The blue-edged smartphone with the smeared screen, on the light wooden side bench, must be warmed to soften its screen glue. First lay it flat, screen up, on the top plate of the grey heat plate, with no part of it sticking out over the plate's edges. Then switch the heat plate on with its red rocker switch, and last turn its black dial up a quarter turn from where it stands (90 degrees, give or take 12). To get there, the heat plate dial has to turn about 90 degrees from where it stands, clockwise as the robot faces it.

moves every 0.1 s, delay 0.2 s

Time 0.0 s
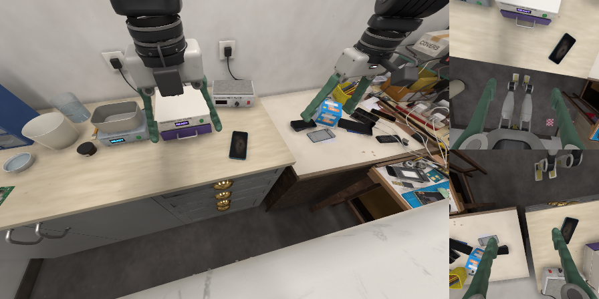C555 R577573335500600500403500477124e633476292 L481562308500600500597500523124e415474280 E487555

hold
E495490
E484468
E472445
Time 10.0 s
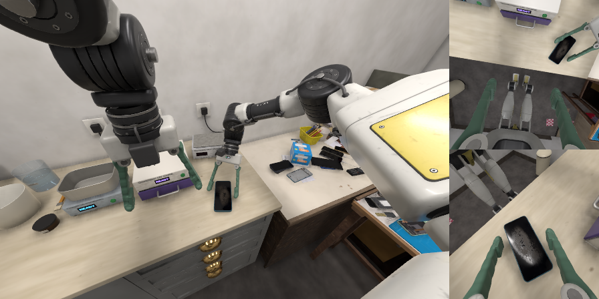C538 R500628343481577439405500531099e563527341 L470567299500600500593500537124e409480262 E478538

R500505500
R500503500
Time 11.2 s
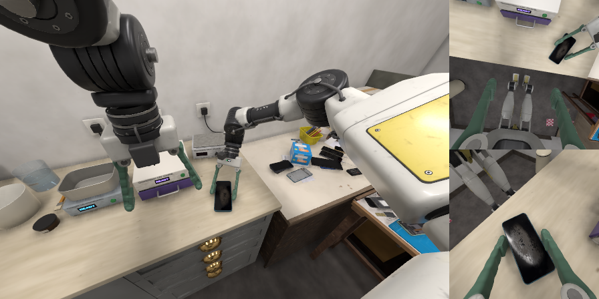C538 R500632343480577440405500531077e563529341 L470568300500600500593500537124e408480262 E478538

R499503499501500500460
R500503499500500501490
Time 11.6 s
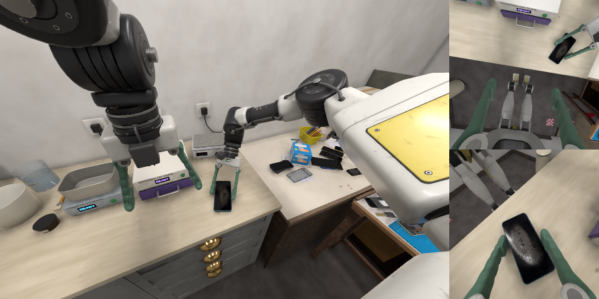C538 R500632343481578440405500531076e562529341 L470567299500600500593500537124e409480262 E478538

hold
hold
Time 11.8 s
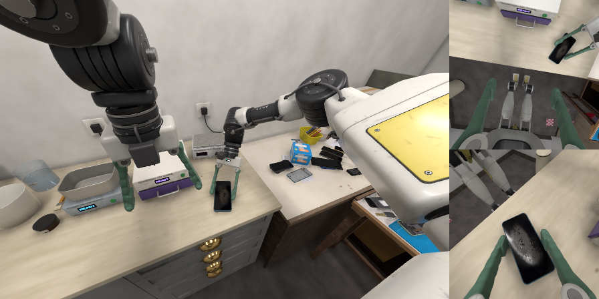C538 R500632343480577440405500531076e562529341 L470568299500600500593500537124e409480262 E478538

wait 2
R500501499
R501498499
R502490499500501501500
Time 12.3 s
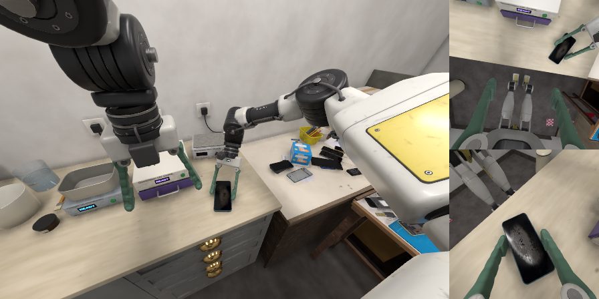C538 R500632343481577440405500531076e562529341 L470567299500600500593500537124e409480262 E478538

R503480502500503501500
R503470507500506500500
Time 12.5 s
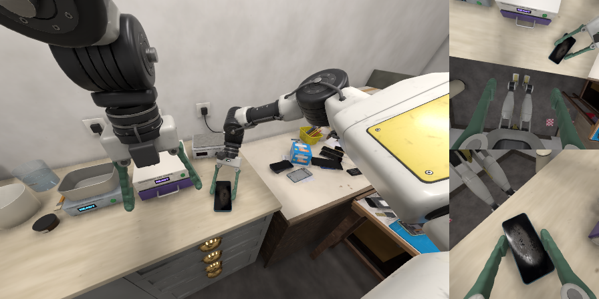C538 R500632343481578440405500531076e563529341 L470568299500600500593500537124e409480262 E478538

R502465513499509500500
R498464521499513500500
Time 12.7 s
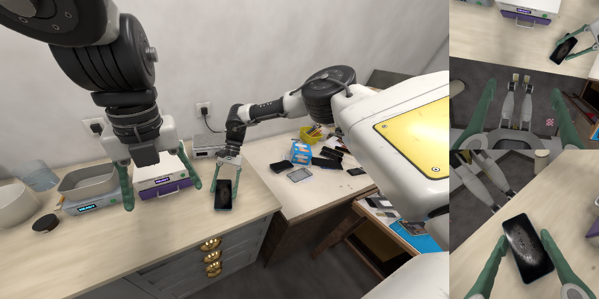C538 R501628343479578441406499533076e566527341 L470567299500600500593500537124e409480262 E478538

R497468528500516500500
R496474533500519500500
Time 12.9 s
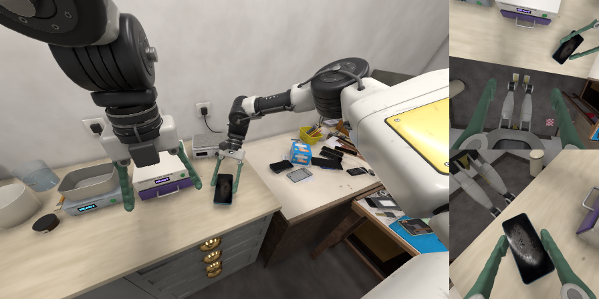C538 R501620346475577442408499539076e570523341 L470567299500600500593500537124e409480262 E478538

R495479535500520500500
R494484536500521500500
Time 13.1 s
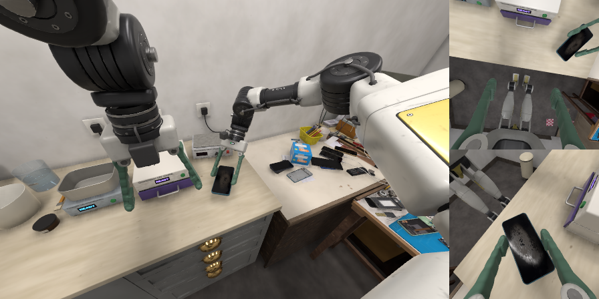C538 R500613352468578445413500550076e574521340 L470567299500600500593500537124e409480262 E478538

R493487537500521501500
R492491539500521501500
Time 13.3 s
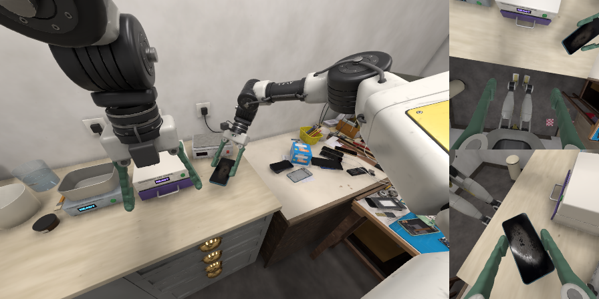C538 R499608360460577451422500562076e577521340 L470567299500600500593500537124e409480262 E478538

R492495540500521500500
R491498540500521500500
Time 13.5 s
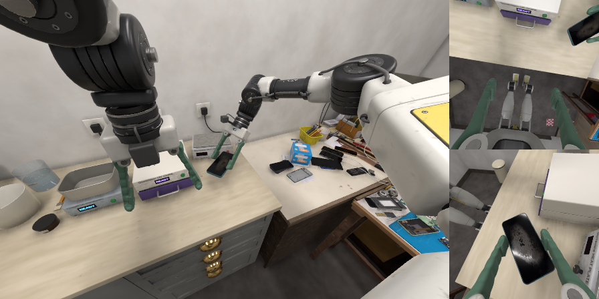C538 R498605368453577457433500574076e580522340 L470567299500600500593500537124e409480262 E478538

R490499540501522500500
R490500541501522500500
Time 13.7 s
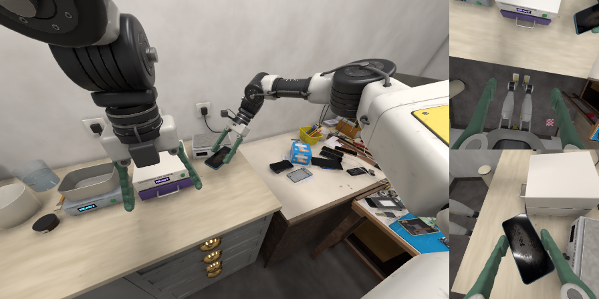C538 R496604376447577465445500584076e580524341 L470567299500600500593500537124e409480262 E478538

R490500541501521501500
R488501542501521501500
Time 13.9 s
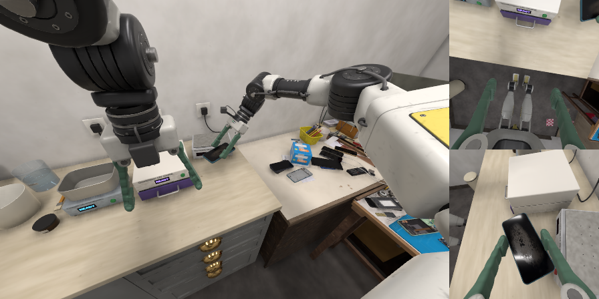C538 R494604385442577474460500591076e580526341 L470567299500600500593500537124e409480262 E478538

R487501543501522500500
R486502544500522500500
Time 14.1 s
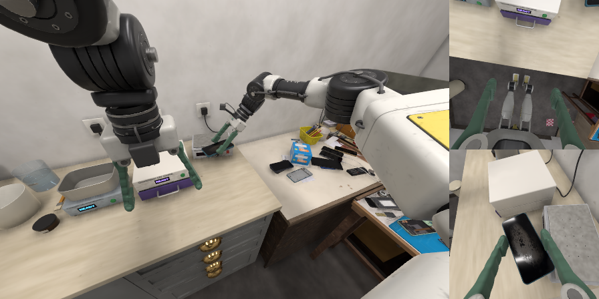C538 R492604394438577483474500597076e579529341 L470567299500600500593500537124e409480262 E478538

R486502543501521500500
R487503540501519500500
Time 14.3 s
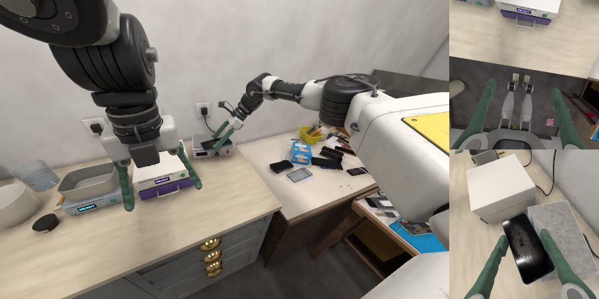C538 R489604403437577494491500600076e576531342 L470567299500600500593500537124e409480262 E478538

R488502536501517500500
R491501525501512500500
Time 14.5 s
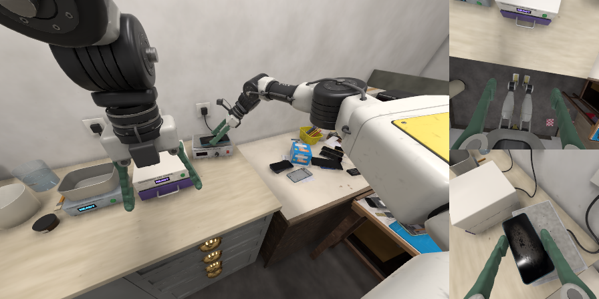C538 R487605413436577503506501600076e570533342 L470567299500600500593500537124e409480262 E478538

R494500515501507500500
R497500508501504500500
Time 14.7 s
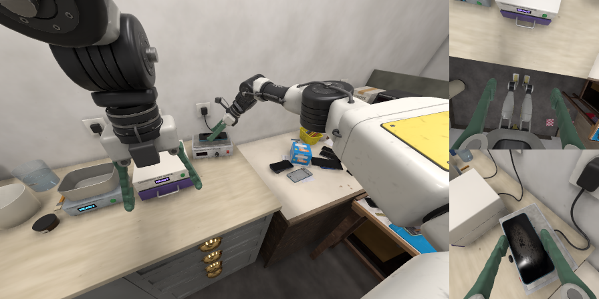C538 R484606421437577511519501598076e563535341 L470567299500600500593500537124e409480262 E478538

R499500503
R499499501
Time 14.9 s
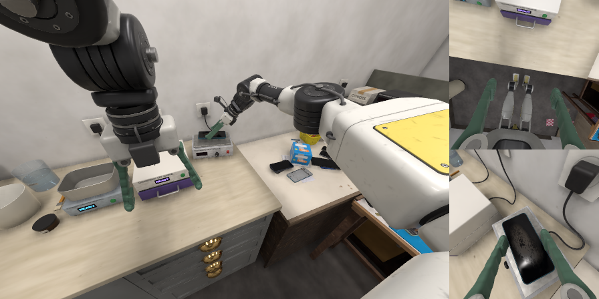C538 R483606424438577515525501597076e560535341 L470567299500600500593500537124e409480262 E478538

R499499500500501500500
R499500500
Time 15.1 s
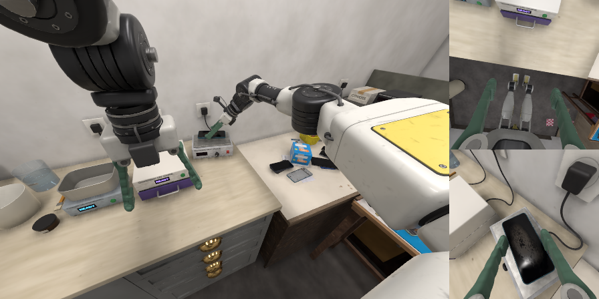C538 R483606425438577517526500597076e559536341 L470567299500600500593500537124e409480262 E478538

hold
hold
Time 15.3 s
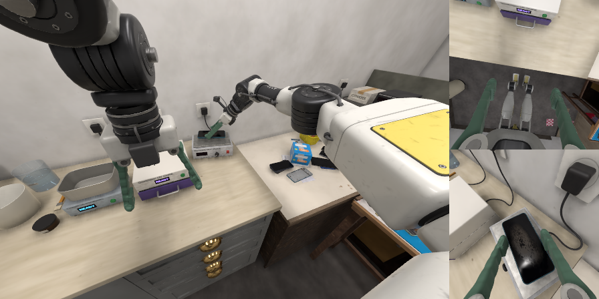C538 R482606425438577517527500596076e559536341 L470567299500600500593500537124e409480262 E478538

hold
R500501499500499500500
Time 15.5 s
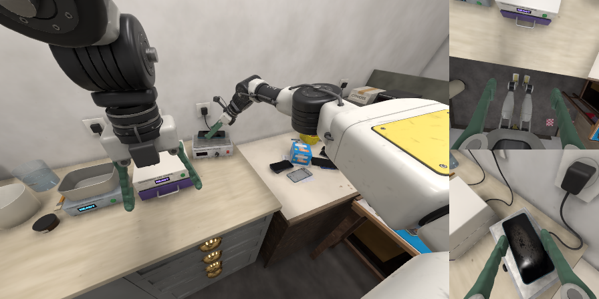C538 R482606425438577517527500596076e559536341 L470567299500600500593500537124e409480262 E478538

R500504499
R500508498500499500500
R501510497
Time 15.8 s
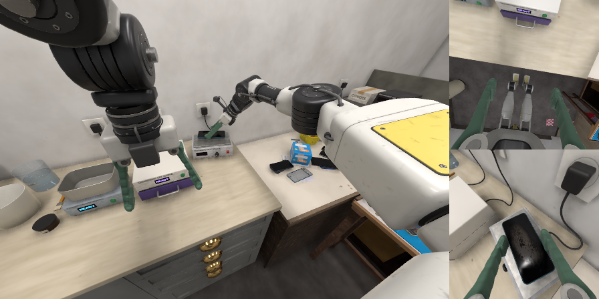C538 R482606425438577517527500596076e559536341 L470567299500600500593500537124e409480262 E478538

R501510498500499500500
R501507499
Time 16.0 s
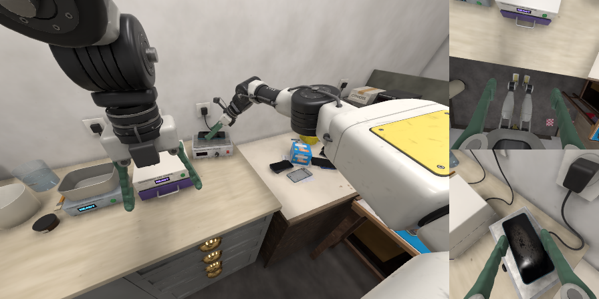C538 R482608425438577517526500597076e559537341 L470568299500600500593500537124e409480262 E478538

R500504500
R500502500
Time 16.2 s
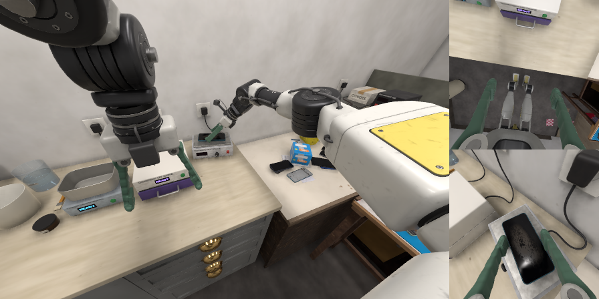C538 R483610424438577516525500597076e559538341 L470567299500600500593500537124e409480262 E478538

hold
R500501500500500500516
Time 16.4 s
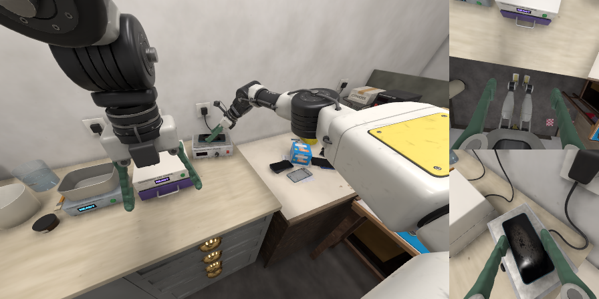C538 R483611424438577516525500597076e559539341 L470568299500600500593500537124e409480262 E478538

R500501500
hold
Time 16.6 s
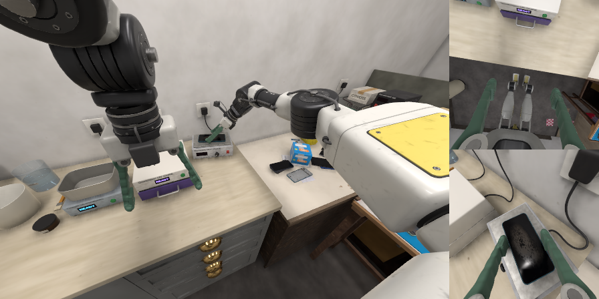C538 R483611424438577516525500597076e559539341 L470567299500600500593500537124e409480262 E478538

hold
hold
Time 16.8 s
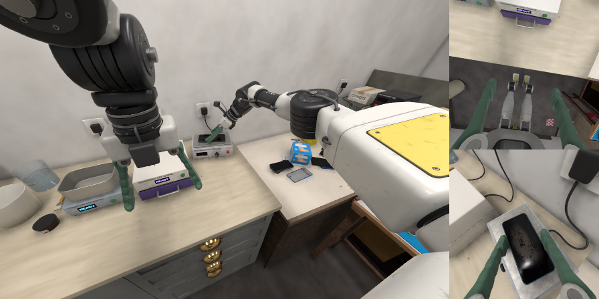C538 R483611424438577516525500597077e559539341 L470567299500600500593500537124e409480262 E478538

hold
hold
